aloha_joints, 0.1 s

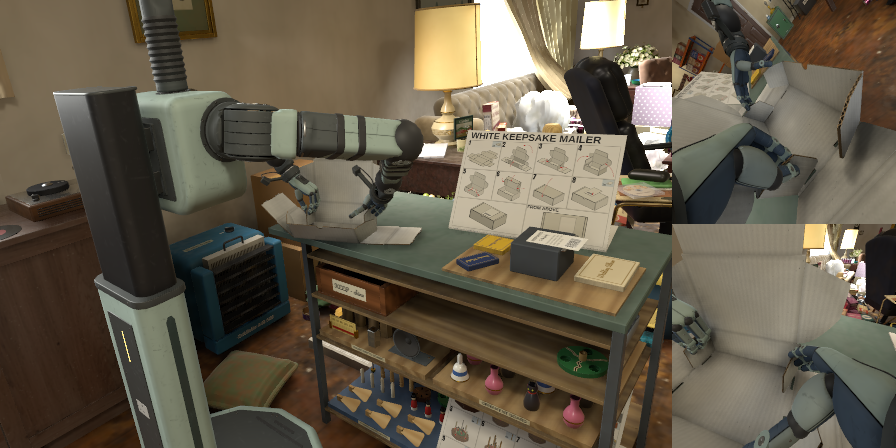R joints 79 36 72 82 17 -6 -36, 554 -45 794, -25 66 -70, 97 19 -17, 81, tips 13 -23 96, 22 101 96, 4 101 98, -11 102 95. L joints 95 38 51 84 18 -18 -109, 536 156 773, 7 3 -100, -28 96 1, 0, tips 12 -34 104, 17 -44 104, 2 -43 105, -11 -43 102. Torso joints 701. Base. Camera -503 -949 1283, 68 65 -35, 66 -74 -9
[1.652, 0.659, 0.891, 1.469, 0.320, -0.310, -1.911, 0.00, 0.012, -0.034, 0.104, 0.017, -0.044, 0.104, 0.002, -0.043, 0.105, -0.011, -0.043, 0.102, 1.375, 0.623, 1.251, 1.434, 0.296, -0.099, -0.625, 1.00, 0.013, -0.023, 0.096, 0.022, 0.101, 0.096, 0.004, 0.101, 0.098, -0.011, 0.102, 0.095, 0.701, 0.000, 0.000, 0.000]

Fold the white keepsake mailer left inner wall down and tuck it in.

[1.646, 0.654, 0.891, 1.458, 0.319, -0.316, -1.910, 0.00, 0.015, -0.058, 0.092, 0.016, -0.029, 0.097, 0.003, -0.037, 0.102, -0.010, -0.041, 0.101, 1.369, 0.609, 1.245, 1.408, 0.305, -0.112, -0.621, 1.00, 0.013, -0.022, 0.096, 0.018, 0.101, 0.096, 0.003, 0.101, 0.098, -0.011, 0.102, 0.095, 0.700, 0.000, 0.000, 0.000]
